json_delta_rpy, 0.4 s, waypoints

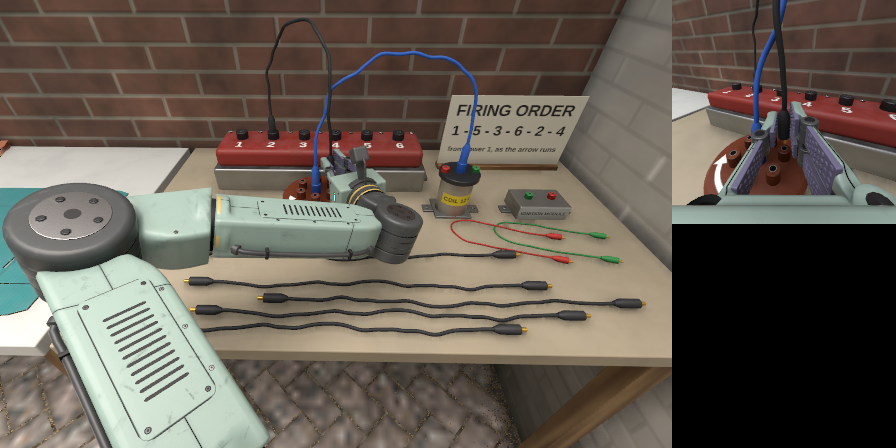R 820 46 976, 91 42 -7, 42 -91 0, 14. Base. Camera 241 5 1308, 76 4 -64, 6 -100 0

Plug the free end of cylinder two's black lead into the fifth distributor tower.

{"arm": {"position": {"x": 0.1, "y": -1.6, "z": -19.0}, "rotation": {"roll": -0.5, "pitch": 0.5, "yaw": 0.0}, "grip": 0.00}, "base": {"forward": 0.0, "left": -0.1, "turn_left": 0.0}}
